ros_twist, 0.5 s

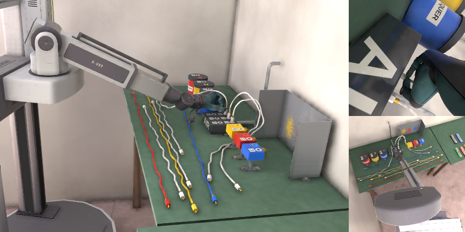R 767 285 876, 98 -3 -18, 3 100 0, 0, tips 17 38 104, 20 56 103, 6 35 83, -8 30 75, -18 32 67. Base. Camera 701 -1433 1518, -10 92 -38, 99 13 5

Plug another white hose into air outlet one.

twist: {linear: {x: -0.122, y: 0.002, z: 0.045}, angular: {x: 0.00, y: 0.00, z: 0.00}}
gripper: {position: 0.009}
thumb: {thumb_x: 0.002, thumb_y: -0.014, thumb_z: 0.000}
index: {index_x: -0.003, index_y: 0.017, index_z: 0.004}
middle: {middle_x: 0.001, middle_y: 0.002, middle_z: 0.005}
ring: {ring_x: 0.000, ring_y: 0.001, ring_z: 0.002}
little: {little_x: -0.001, little_y: 0.001, little_z: 0.005}
cmd_vel: {linear: {x: 0.000, y: 0.000}, angular: {z: 0.000}}
